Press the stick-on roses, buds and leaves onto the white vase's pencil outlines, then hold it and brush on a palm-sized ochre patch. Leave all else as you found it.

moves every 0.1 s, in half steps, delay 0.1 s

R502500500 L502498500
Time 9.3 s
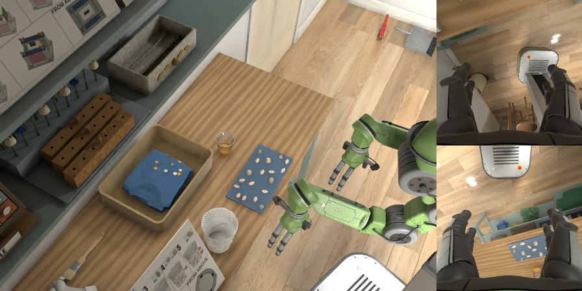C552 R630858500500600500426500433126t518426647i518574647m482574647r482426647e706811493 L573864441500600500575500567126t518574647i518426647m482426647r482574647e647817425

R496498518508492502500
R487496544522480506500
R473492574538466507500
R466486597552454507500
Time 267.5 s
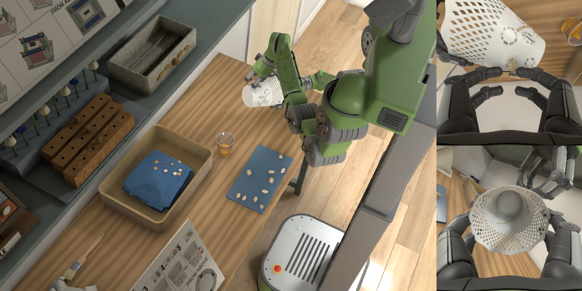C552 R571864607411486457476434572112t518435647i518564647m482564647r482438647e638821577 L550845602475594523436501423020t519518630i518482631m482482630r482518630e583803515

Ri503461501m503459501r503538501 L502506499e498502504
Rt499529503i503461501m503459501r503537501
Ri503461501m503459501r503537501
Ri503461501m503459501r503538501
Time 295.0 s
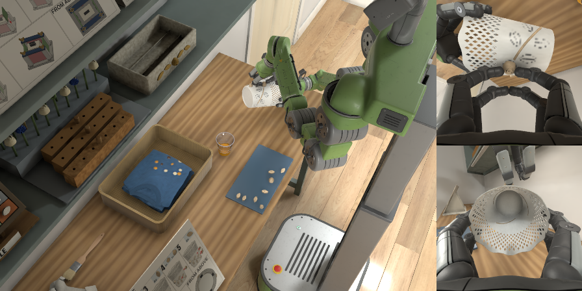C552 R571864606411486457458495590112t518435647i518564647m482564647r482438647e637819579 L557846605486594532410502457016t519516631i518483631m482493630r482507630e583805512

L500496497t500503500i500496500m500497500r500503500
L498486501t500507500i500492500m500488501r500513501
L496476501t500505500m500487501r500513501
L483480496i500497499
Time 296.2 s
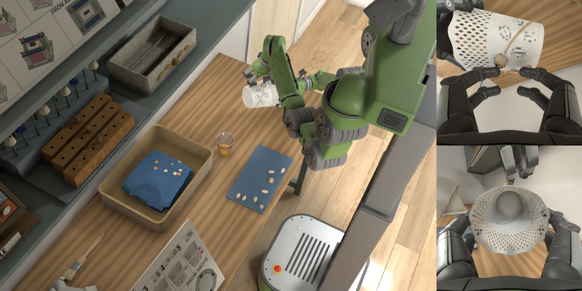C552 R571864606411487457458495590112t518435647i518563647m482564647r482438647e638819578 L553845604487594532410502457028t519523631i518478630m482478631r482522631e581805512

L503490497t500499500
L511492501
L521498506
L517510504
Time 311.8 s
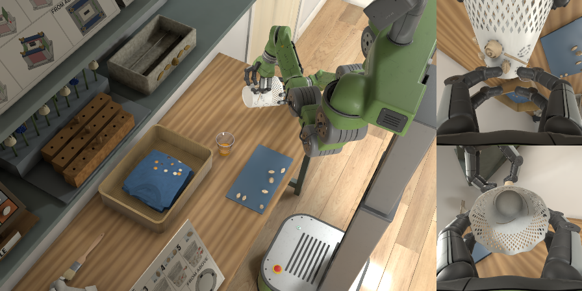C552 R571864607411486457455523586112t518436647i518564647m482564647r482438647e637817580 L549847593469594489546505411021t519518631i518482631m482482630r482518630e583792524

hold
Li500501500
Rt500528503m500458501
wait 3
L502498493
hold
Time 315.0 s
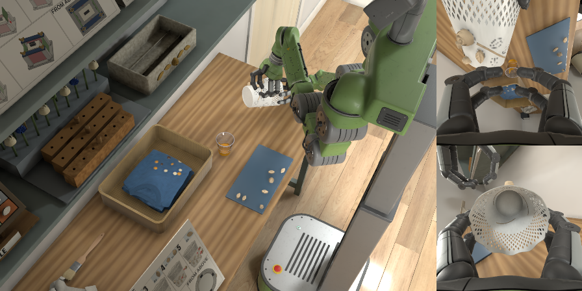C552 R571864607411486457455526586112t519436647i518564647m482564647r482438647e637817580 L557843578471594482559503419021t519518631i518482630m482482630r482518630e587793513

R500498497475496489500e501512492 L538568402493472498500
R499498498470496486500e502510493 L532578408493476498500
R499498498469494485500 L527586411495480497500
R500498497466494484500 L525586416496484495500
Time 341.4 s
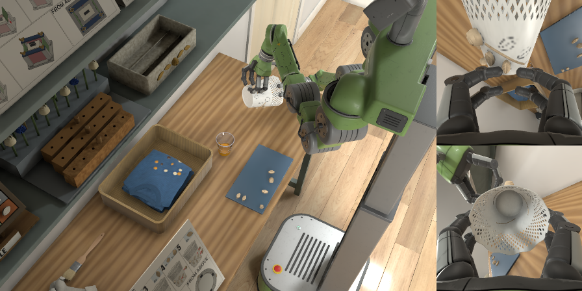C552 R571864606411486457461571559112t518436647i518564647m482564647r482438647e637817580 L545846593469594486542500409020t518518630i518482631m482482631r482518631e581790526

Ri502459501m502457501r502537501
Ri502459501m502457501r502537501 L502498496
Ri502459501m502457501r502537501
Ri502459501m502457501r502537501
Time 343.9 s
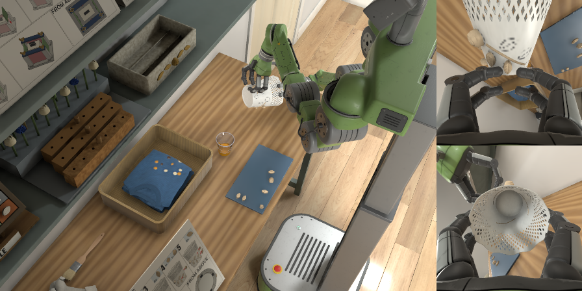C552 R571864607411486457461571559112t518436647i518564647m482564647r482438647e637817580 L545847594469594485542499409020t518518630i518482631m482482631r482518631e581790527

Ri502459501m502457501r502537501
Ri502459501m502457501r502537501
Ri502459501m502457501r502537501
Ri502459501m502457501r502537501
Ri502459501m502457501r502537501 L502498493
Ri502459501m502457501r502537501 L502498490502500499500
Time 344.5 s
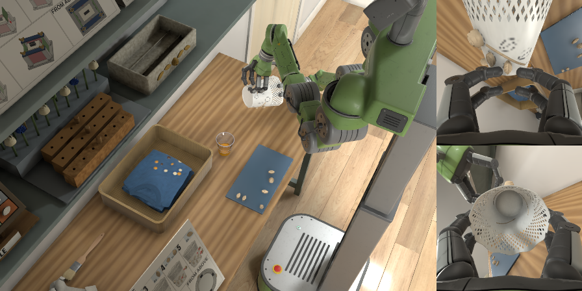C552 R571864607411486457461571559112t518436647i518564647m482564647r482438647e637817580 L545847594469594485542500409020t518518630i518482631m482482631r482518631e581790527

Ri502459501m502457501r502537501 L504498489
Ri502459501m502457501r502537501 L504496492
Ri502459501m502457501r502537501
Ri502459501m502457501r502537501
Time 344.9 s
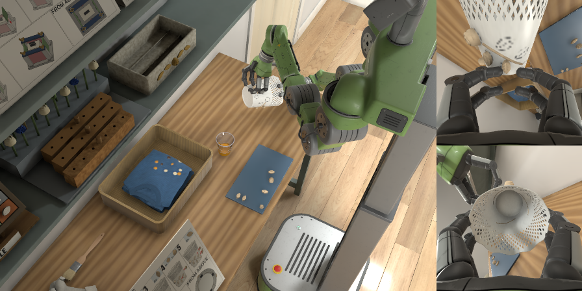C552 R571864606411486457461571559112t518436647i518564647m482564647r482438647e637817580 L546846592470594486542500409020t518518630i518482631m482482631r482518631e581791525

Ri502459501m502457501r502537501
Ri502459501m502457501r502537501
Ri502459501m502457501r502537501
Ri502459501m502457501r502537501
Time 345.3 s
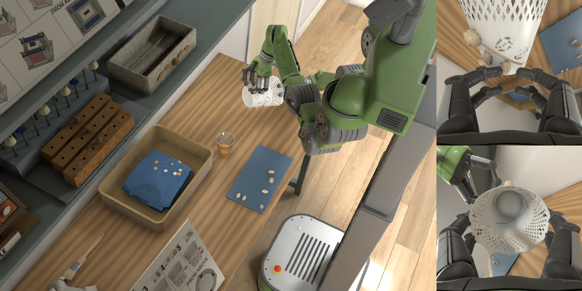C552 R571864607411486457461571559112t518436647i518564647m482564647r482438647e637817580 L546846592470594486542500409020t518518630i518482631m482482631r482518631e581791525

Ri502459501m502457501r502537501
Ri502459501m502457501r502537501 L500494497
Ri502459501m502457501r502537501 L499488498
Ri502459501m502457501r502537501 L500488500503496503500
Ri502459501m502457501r502537501 L501496502508492506500
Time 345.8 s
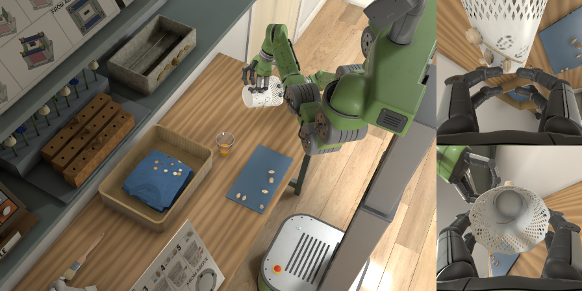C552 R571864607411486457461571559112t518436647i518564647m482564647r482438647e637817580 L546845593469594486543501410020t518518630i518482631m482482631r482518631e581790526

Ri502459501m502457501r502537501 L503504500508492506500
Ri502459501m502457501r502537501 L502506499
Ri502459501m502457501r502537501 L500506497
Ri502459501m502457501r502537501
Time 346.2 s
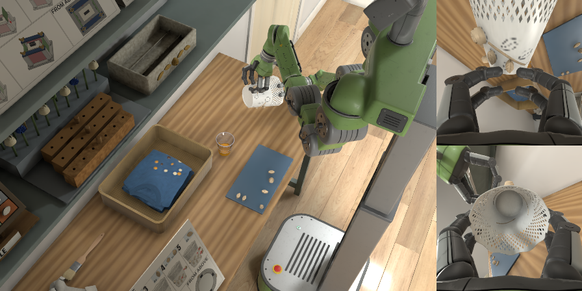C552 R571864606411486457461571559112t518436647i518564647m482564647r482438647e637817580 L546846593467594488546505411020t518518630i518482631m482482631r482518631e582792525

Ri502459501m502457501r502537501
Ri502459501m502457501r502537501
Ri502459501m502457501r502537501
Ri502459501m502457501r502537501 L502498496t500495500i500505500m500505500r500495500
Ri502459501m502457501r502537501
Ri502459501m502457501r502537501 Li500505500m500505500r500495500
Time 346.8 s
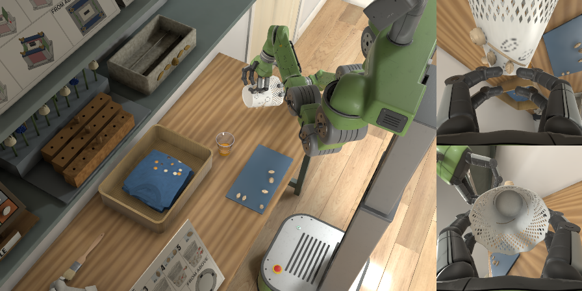C552 R571864606411486457461571559112t518436647i518564647m482564647r482438647e637817580 L546846593467594488546505411016t518515631i518484631m482484631r482516631e582792525

Ri502459501m502457501r502537501 Lt500497500i500505500m500505500r500495500
Ri502459501m502457501r502537501 Lt500497500i500505500m500505500r500495500
Ri502459501m502457501r502537501 Li500505500m500505500r500495500
Ri502459501m502457501r502537501 Lt500502500i500500499m500505500r500495500
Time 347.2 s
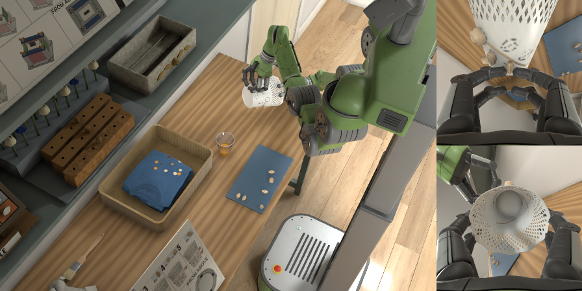C552 R571864606411486457461571559112t518436647i518564647m482564647r482438647e637817580 L546846593467594488546505411008t518512631i518488632m482490631r482510631e582792525

Ri502459501m502457501r502537501 Lm500505500r500495500
Ri502459501m502457501r502537501 Lt500497498i500505497m500502498r500498498
Ri502459501m502457501r502537501 Lt500494497i500508496m500504496r500496496
Ri502459501m502457501r502537501 Li500507497
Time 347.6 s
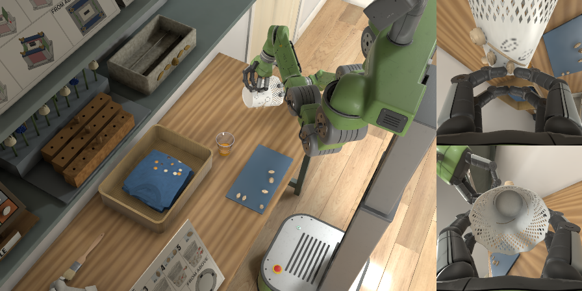C552 R571864607411486457461571559112t518436647i518564647m482564647r482438647e637817580 L546846593467594488546505411008t518513631i518489630m482493631r482507631e582792525

Ri502459501m502457501r502537501 Lm500504498r500496498
Ri502459501m502457501r502537501 Li500508497
Ri502459501m502457501r502537501 L502496496
Ri502459501m502457501r502537501 L502492496
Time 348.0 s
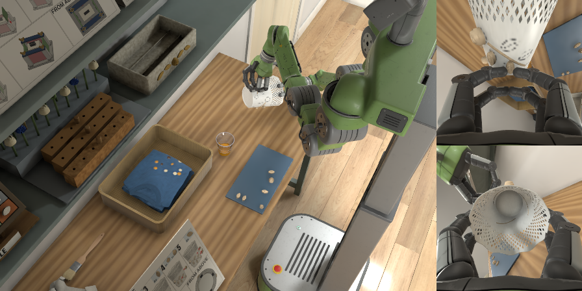C552 R571864607411486457461571559112t518436647i518564647m482564647r482438647e637817580 L546846593467594488546505411008t518513631i518489631m482494629r482506629e582792525

Ri502459501m502457501r502537501 L502486496
Ri502459501m502457501r502537501 L502486496
Ri502459501m502457501r502537501 L502490496
Ri502459501m502457501r502537501
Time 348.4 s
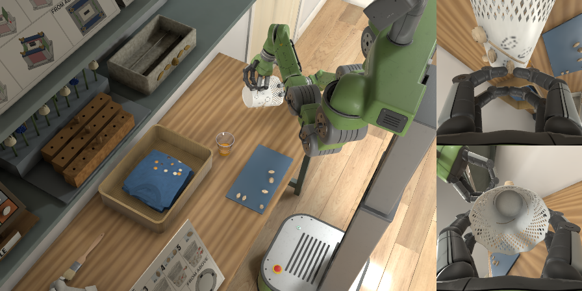C552 R571864607411486457461571559112t518436647i518564647m482564647r482438647e637817580 L546844593467594488546505411008t518513631i518490631m482494629r482506630e582791525

Ri502459501m502457501r502537501
Ri502459501m502457501r502537501
Ri502459501m502457501r502537501 L500498497
Ri502459501m502457501r502537501
Ri502459501m502457501r502537501 L497498500499504498500
Ri502459501m502457501r502537501 L491500505495510497500
Ri502459501m502457501r502537501 L490504506493512495500
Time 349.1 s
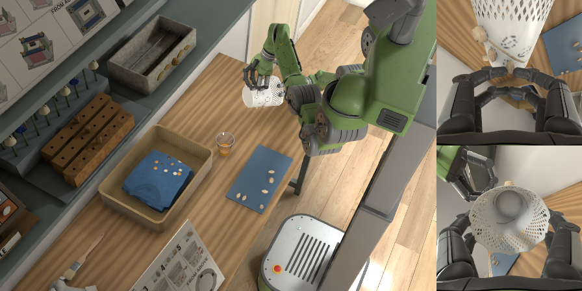C552 R571864606411486457461571559112t518436647i518564647m482564647r482438647e637817580 L546844594468594488544504410008t518513631i518490631m482494629r482506630e581790526

Ri502459501m502457501r502537501 L494506502
Ri502459501m502457501r502537501 L499508498
Ri502459501m502457501r502537501 L502506496
Ri502459501m502457501r502537501 L502504496
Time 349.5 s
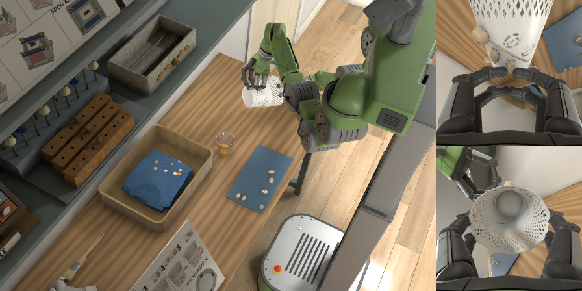C552 R571864607411486457461571559112t518436647i518564647m482564647r482438647e637817580 L544846595469594487540500408008t518513631i518490631m482494629r482506630e581790527

Ri502459501m502457501r502537501
Ri502459501m502457501r502537501
Ri502459501m502457501r502537501
Ri502459501m502457501r502537501
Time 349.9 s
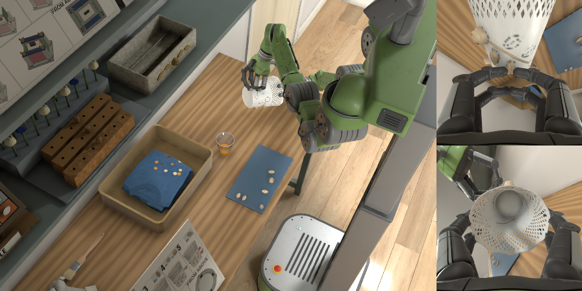C552 R571864607411486457461571559112t518436647i518564647m482564647r482438647e637817580 L544846595469594487540501408008t518513631i518490632m482494629r482506630e581790527

Ri502459501m502457501r502537501 Lt500498499i500504498m500502499r500498499
Ri502459501m502457501r502537501 L502498496t500501500i500501500m500501500r500499500
Ri502459501m502457501r502537501 Li500499500m500499500r500501500
Ri502459501m502457501r502537501 Lt500502500i500498500m500498500r500502500
Ri502459501m502457501r502537501 L500494494t500503500i500497500m500497500r500503500
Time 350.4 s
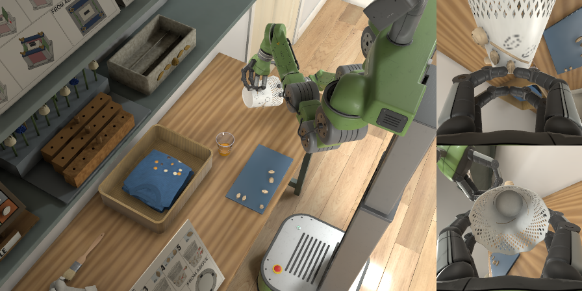C552 R571864606411486457461571559112t518436647i518564647m482564647r482438647e637817580 L544846595469594487540501408009t518514631i518489632m482493630r482507630e581790527

Ri502459501m502457501r502537501 L499488493t500505500i500494500m500493500r500507500
Ri502459501m502457501r502537501 L501486489i500493499m500491500r500509500
Ri502459501m502457501r502537501 L505492478i500495499
Ri502459501m502457501r502537501 L506500476m500495501r500505501
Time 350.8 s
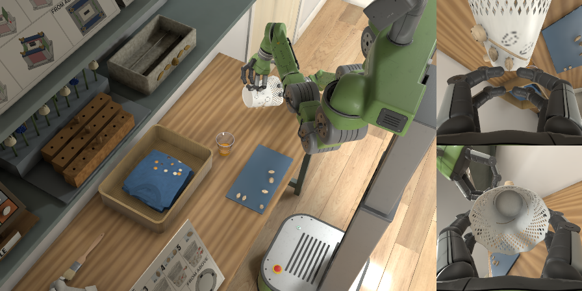C552 R571864607411486457461571559112t518436647i518564647m482564647r482438647e637817580 L544845593469594487540501408020t518519631i518483631m482485630r482516630e581790525

Ri502459501m502457501r502537501 L506504485t501500500
Ri502459501m502457501r502537501 L503506495
Ri502459501m502457501r502537501 L500508497
Ri502459501m502457501r502537501 L500506497
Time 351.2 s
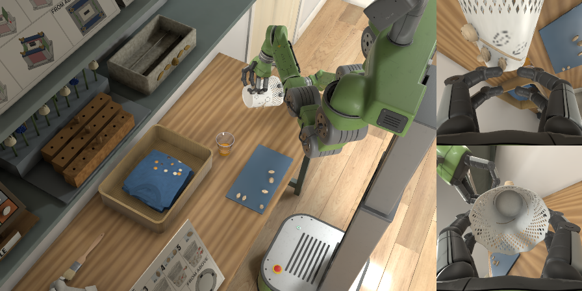C552 R571864606411486457461571559112t518436647i518564647m482564647r482438647e637817580 L545846591469594487540501408021t519519631i518482630m482483631r482518631e581792524

Ri502459501m502457501r502537501
Ri502459501m502457501r502537501 L502496496
Ri502459501m502457501r502537501 L500490497
Ri502459501m502457501r502537501 L500488503
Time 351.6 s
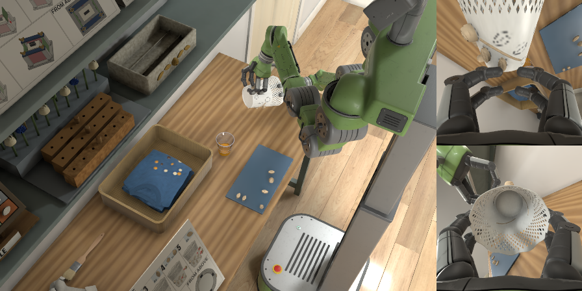C552 R571864607411486457461571559112t518436647i518564647m482564647r482438647e637817580 L545846591469594487540501408021t519519631i518482630m482482631r482518631e581792524

Ri502459501m502457501r502537501 L498494510
Ri502459501m502457501r502537501 L499502511
Ri502459501m502457501r502537501 L500508506
Ri502459501m502457501r502537501 L502508499
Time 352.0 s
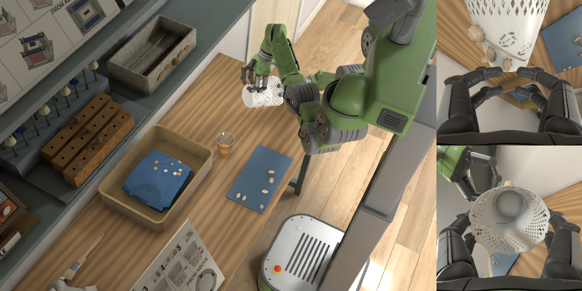C552 R571864607411486457461571559112t518436647i518564647m482564647r482438647e637817580 L544846593469594487540500408021t519519631i518482630m482482631r482518631e581790526

Ri502459501m502457501r502537501
Ri502459501m502457501r502537501
Ri502459501m502457501r502537501
Ri502459501m502457501r502537501
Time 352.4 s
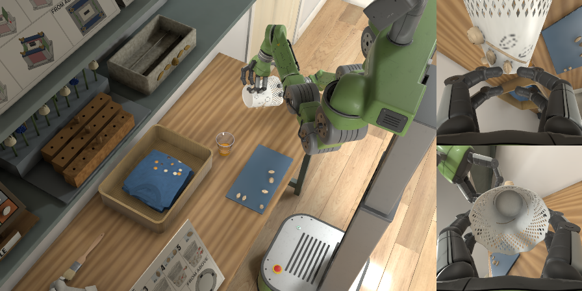C552 R571864606411486457461571559112t518436647i518564647m482564647r482438647e637817580 L545847593469594487540501408021t519519631i518482630m482482631r482518631e581791526

Ri502459501m502457501r502537501
Ri502459501m502457501r502537501
Ri502459501m502457501r502537501 L502498493
Ri502459501m502457501r502537501 L502498490
Ri502459501m502457501r502537501 L504498489499500498500
Ri502459501m502457501r502537501
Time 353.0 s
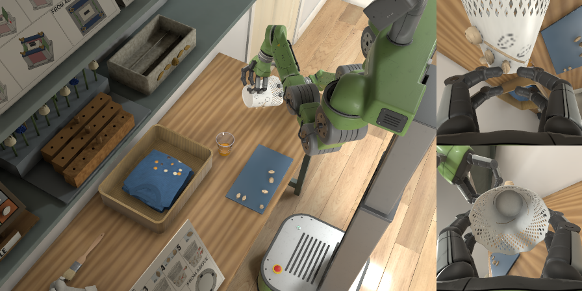C552 R571864607411486457461571559112t518436647i518564647m482564647r482438647e637817580 L545847593469594487540500408021t519519631i518482630m482482631r482518631e581791525

Ri502459501m502457501r502537501 Le500506500
Ri502459501m502457501r502537501
Ri502459501m502457501r502537501
Ri502459501m502457501r502537501
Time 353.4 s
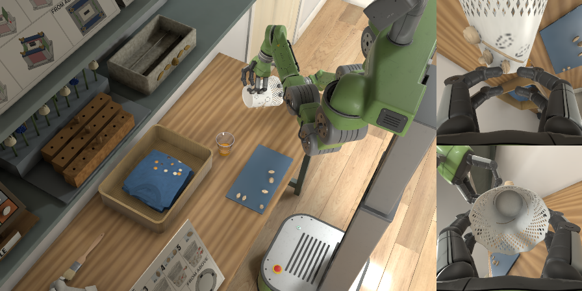C552 R571864607411486457461571559112t518436647i518564647m482564647r482438647e637817580 L545846592469594486540500408021t519519631i518482630m482482631r482518631e581791525

Ri502459501m502457501r502537501
Ri502459501m502457501r502537501
Ri502459501m502457501r502537501 L502498496
Ri502459501m502457501r502537501 L500496497
Ri502459501m502457501r502537501 L498492501
Ri502459501m502457501r502537501 L495490510
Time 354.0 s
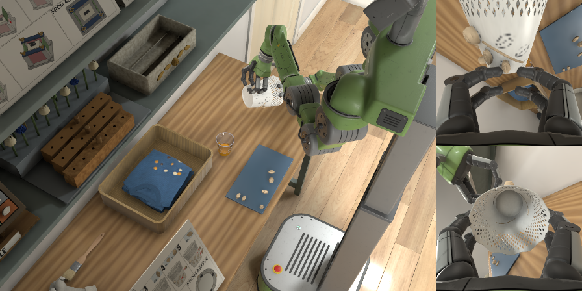C552 R571864606411486457461571559112t518436647i518564647m482564647r482438647e637817580 L545846592469594486540500408021t519519631i518482630m482482631r482518631e581791526

Ri502459501m502457501r502537501 L488490520
Ri502459501m502457501r502537501 L487494522
Ri502459501m502457501r502537501 L492500512
Ri502459501m502457501r502537501 L498506501
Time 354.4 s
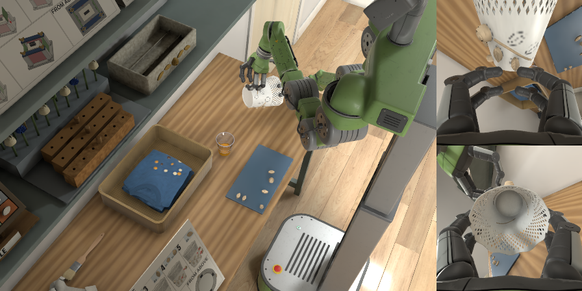C552 R571864607411486457461571559112t518436647i518564647m482564647r482438647e637817580 L543845597470594486540499408021t519519631i518482630m482482631r482518631e579788530

Ri502459501m502457501r502537501 L500506494
Ri502459501m502457501r502537501 L502504493t500499499
Ri502459501m502457501r502537501 L502504496
Ri502459501m502457501r502537501 L502498496
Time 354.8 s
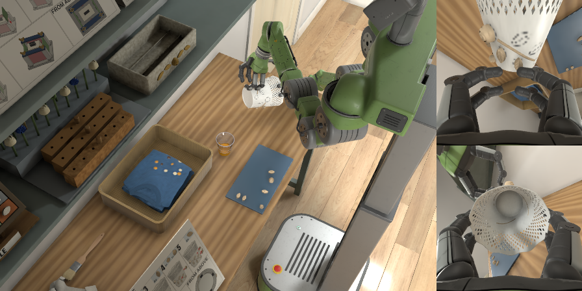C552 R571864606411487457461571559112t518436647i518564647m482564647r482438647e637817580 L542846596470594486540499408020t519518630i518482630m482482631r482518631e579788530

Ri502459501m502457501r502537501 L502490496t499500501
Ri502459501m502457501r502537501 L505490490
Ri502459501m502457501r502537501 L510494484
Ri502459501m502457501r502537501 L511502482
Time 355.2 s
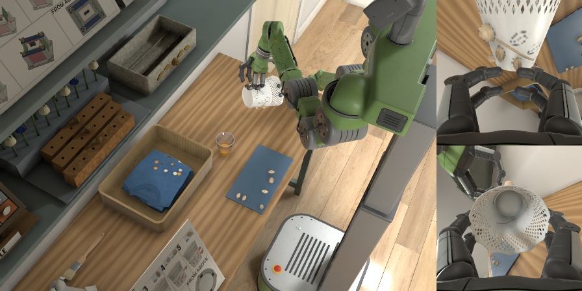C552 R571864607411486457461571559112t518436647i518564647m482564647r482438647e637817580 L543845596470594486540500408020t518518631i518482630m482482631r482518631e580789528

Ri502459501m502457501r502537501 L508506488t501500500
Ri502459501m502457501r502537501 L503508495
Ri502459501m502457501r502537501
Ri502459501m502457501r502537501
